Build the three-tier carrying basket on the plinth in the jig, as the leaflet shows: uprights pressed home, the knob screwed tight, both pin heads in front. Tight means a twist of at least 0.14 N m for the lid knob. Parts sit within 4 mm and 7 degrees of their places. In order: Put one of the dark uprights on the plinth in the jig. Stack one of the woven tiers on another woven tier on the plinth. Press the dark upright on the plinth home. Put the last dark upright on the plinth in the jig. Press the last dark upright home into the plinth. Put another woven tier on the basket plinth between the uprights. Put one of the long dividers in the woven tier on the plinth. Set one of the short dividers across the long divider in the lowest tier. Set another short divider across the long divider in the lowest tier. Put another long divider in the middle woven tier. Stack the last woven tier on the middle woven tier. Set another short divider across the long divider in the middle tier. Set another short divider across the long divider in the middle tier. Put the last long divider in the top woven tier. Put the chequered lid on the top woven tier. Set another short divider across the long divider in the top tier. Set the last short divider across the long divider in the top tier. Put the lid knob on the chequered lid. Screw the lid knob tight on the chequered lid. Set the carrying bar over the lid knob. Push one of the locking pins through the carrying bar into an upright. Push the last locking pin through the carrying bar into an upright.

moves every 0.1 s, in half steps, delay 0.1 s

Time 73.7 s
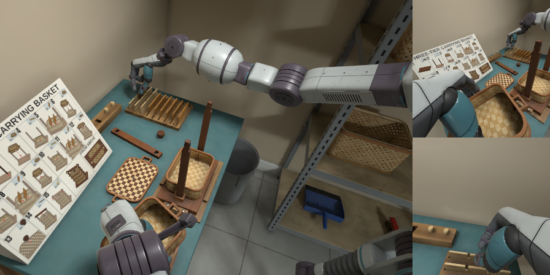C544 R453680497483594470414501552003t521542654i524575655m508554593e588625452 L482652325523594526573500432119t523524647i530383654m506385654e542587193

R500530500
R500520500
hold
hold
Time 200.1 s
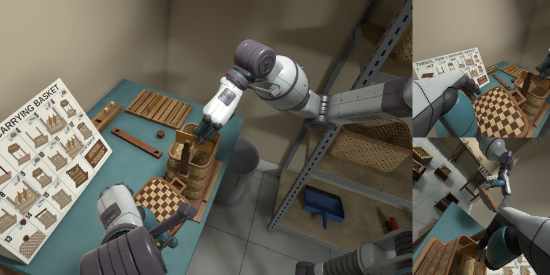C544 R515637389468595502454487412000t521549653i525568655m509555579e627649452 L485635326530587539575504434119t523521649i530377654m507383655e548594190

R500516500502500500500
R500514500
R500512500
R500512500
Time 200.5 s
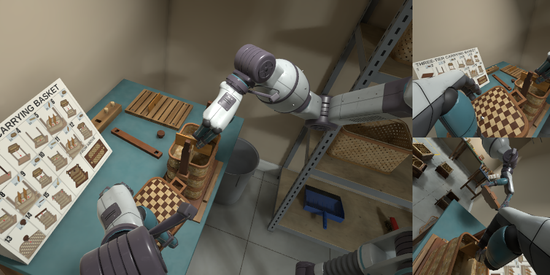C544 R515640389466594504455488412000t521549653i525568655m509555579e628650452 L485635326530587539575504434119t523521649i530377654m507383655e548594190

R500512500
R500510500
R500506500
hold
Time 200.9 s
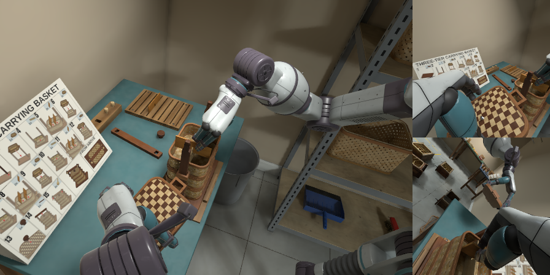C544 R515643389467594504455488412000t521549653i525568655m509555579e630650451 L485635326530587539575504434119t523521649i530377654m507383655e548594190

hold
R502506500498502502500
R502512500497502504500
R502516500
